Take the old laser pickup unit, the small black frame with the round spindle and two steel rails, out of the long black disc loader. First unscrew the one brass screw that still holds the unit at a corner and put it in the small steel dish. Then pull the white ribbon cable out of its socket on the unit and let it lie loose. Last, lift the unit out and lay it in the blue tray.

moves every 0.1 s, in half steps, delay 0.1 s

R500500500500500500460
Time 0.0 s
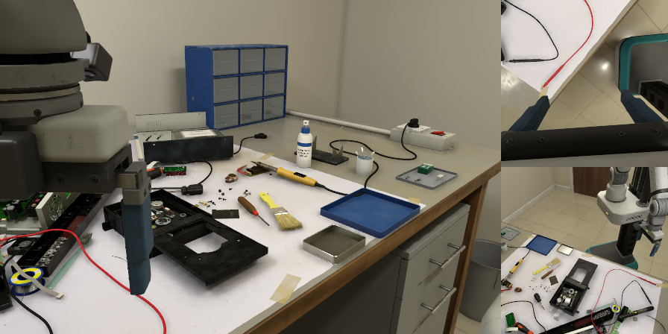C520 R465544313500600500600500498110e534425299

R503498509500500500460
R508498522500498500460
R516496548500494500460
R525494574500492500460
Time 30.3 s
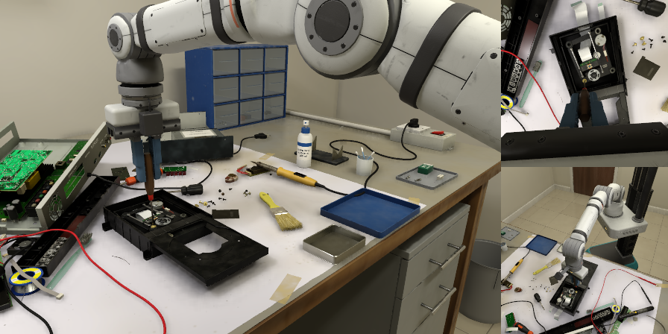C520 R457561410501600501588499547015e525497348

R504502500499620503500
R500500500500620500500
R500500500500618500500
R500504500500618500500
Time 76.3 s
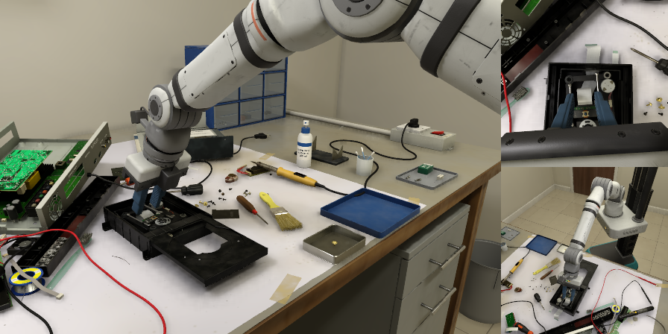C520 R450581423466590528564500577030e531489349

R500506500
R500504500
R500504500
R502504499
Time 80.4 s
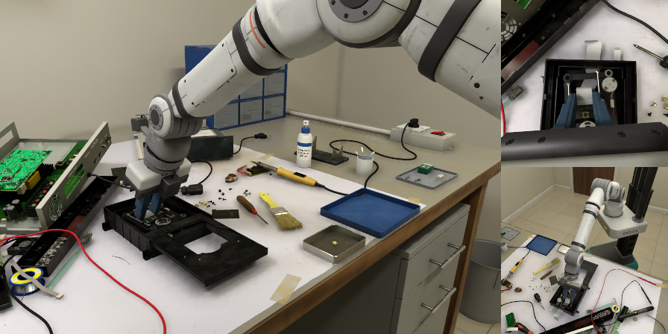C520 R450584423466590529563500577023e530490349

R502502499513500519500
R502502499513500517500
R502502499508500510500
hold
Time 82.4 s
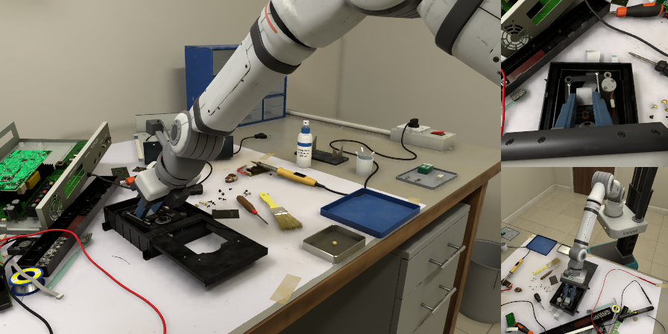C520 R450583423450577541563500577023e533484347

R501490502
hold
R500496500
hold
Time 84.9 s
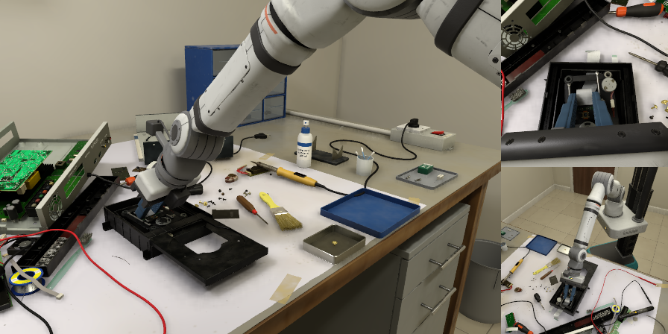C520 R450583423450577541563500577023e533484347

R496498501
R497498503
hold
R500498500
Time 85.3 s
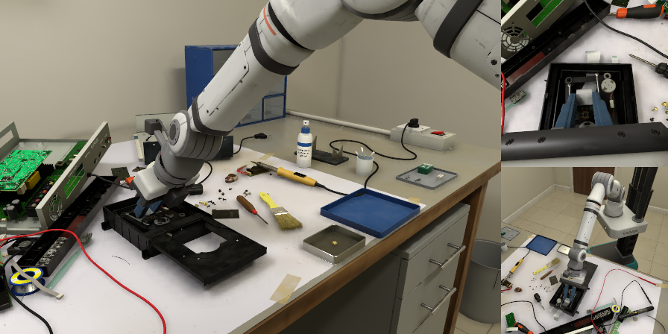C520 R450583424450577541563500577023e533484347

hold
hold
R500500500
hold
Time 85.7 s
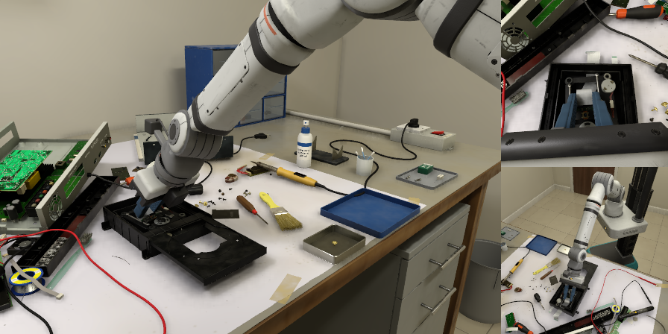C520 R450583424450577541563500577023e533484347

R498496501
R496494501
R493494505
R491498505
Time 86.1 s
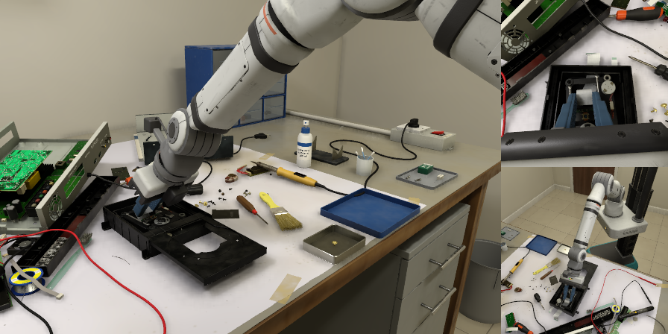C520 R449582424450577541563500577023e533484347

R490502508
R491502505
R495502504
R498500501500500500510
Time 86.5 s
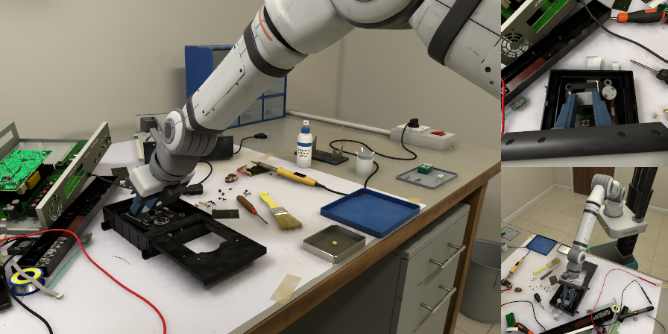C520 R447582425450577541563500577023e532486348

R500500500500500500507
hold
hold
hold
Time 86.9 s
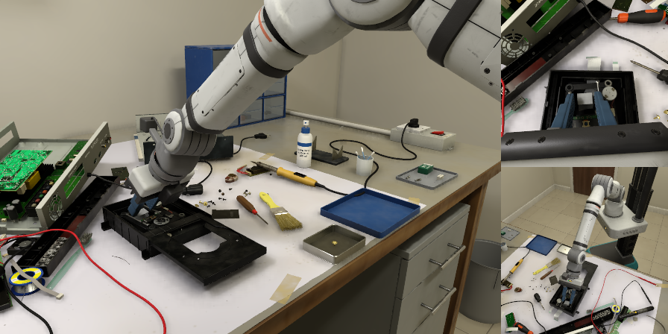C520 R447582426450577541563500577030e532487348

hold
R500492500
R502486499499500498533
R502482495496500495500
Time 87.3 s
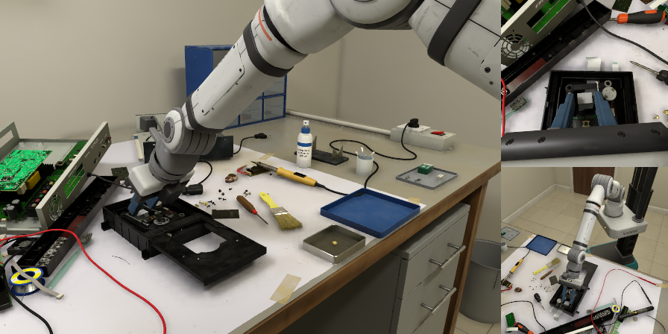C520 R447581426450577541563500577030e532486348

R508484493491500488500
R513490489485498482500
R517494487482498479500
R519498487481500477500
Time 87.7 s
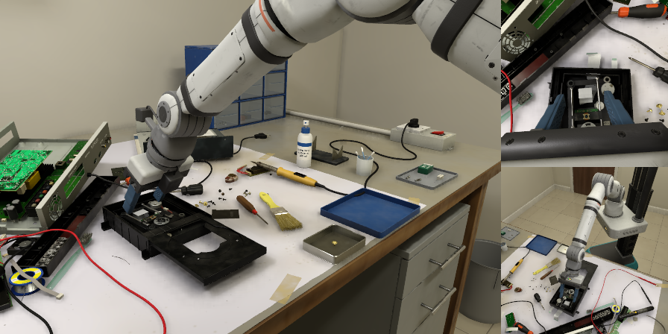C520 R449579424458584534563500578063e532485347

R519498487483500477500
R515498488486500480500
R510498492489500487500
hold
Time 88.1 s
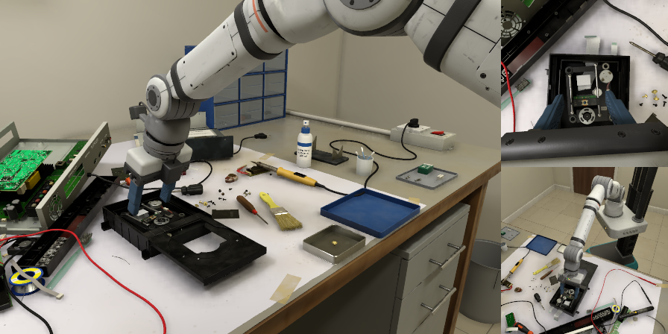C520 R453578421472593523563500578063e531488348

R502500499
hold
hold
hold
R500504500
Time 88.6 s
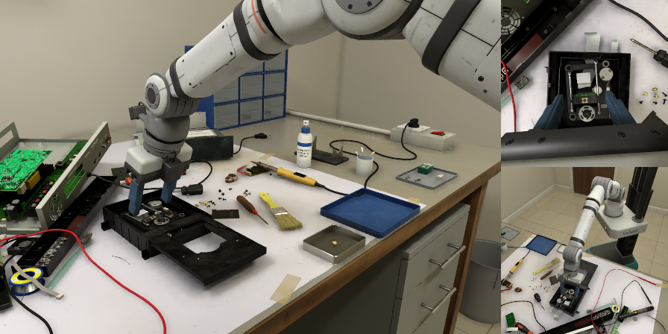C520 R453578421473594522563500578063e531489348

R500508500499500498500
R499512498
R499512498
R500512500500502500500
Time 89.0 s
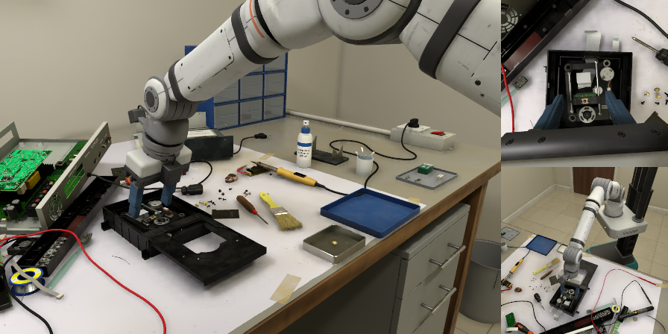C520 R453580421474594521563500578063e530490349

R500510500
R500508500
R502508499
R500506500
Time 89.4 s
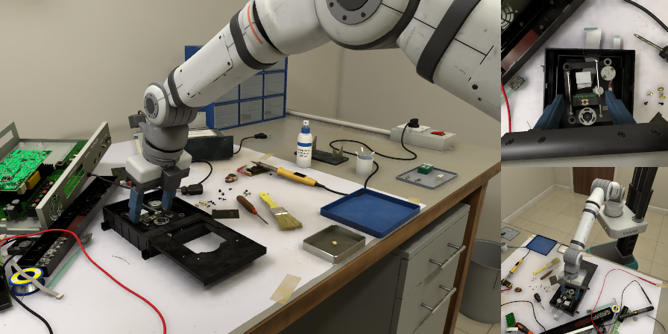C520 R453582421474594522563500577063e530491349

R500506500
R500506500
R500506500
R500500500
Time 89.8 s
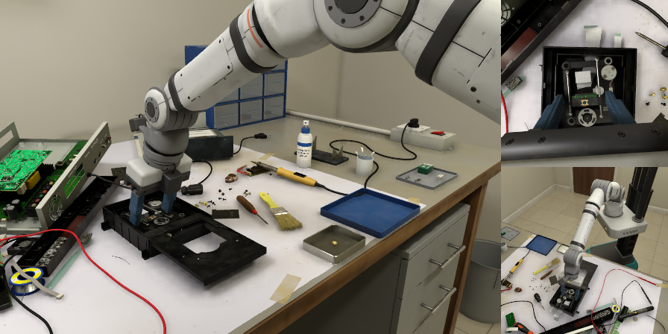C520 R453584421474594522563500577063e530491349

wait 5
R500500500500500500460
R500500500500500500460
R500500500500500500460
R500500500500500500460
